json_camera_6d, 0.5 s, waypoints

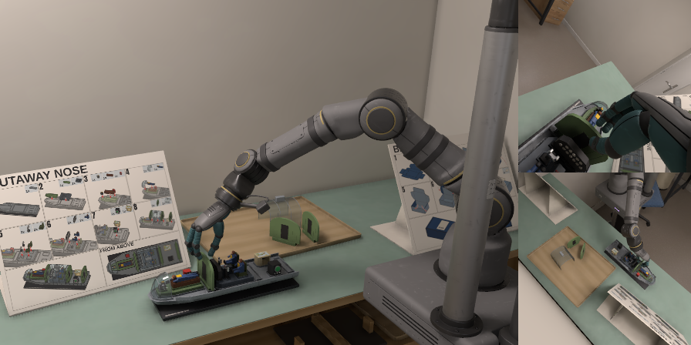R -119 178 1252, -11 94 32, -85 8 -52, 16, tips 12 25 104, 17 54 105, 3 54 105. Base. Camera 710, 2 -94 -34
{"arm": {"position": [-0.119, 0.178, 1.252], "rotation": [0.517, 0.327, -0.791, -0.849, 0.078, -0.523], "gripper": 0.016, "thumb": [0.012, 0.025, 0.104], "index": [0.017, 0.054, 0.105], "middle": [0.003, 0.054, 0.105]}, "base": [0.000, 0.000, 0.000]}

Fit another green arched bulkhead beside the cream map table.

{"arm": {"position": [0.006, 0.116, 1.383], "rotation": [0.460, 0.323, -0.827, -0.886, 0.097, -0.454], "gripper": 0.016, "thumb": [0.012, 0.024, 0.104], "index": [0.017, 0.054, 0.105], "middle": [0.003, 0.054, 0.105]}, "base": [0.000, 0.000, 0.000]}
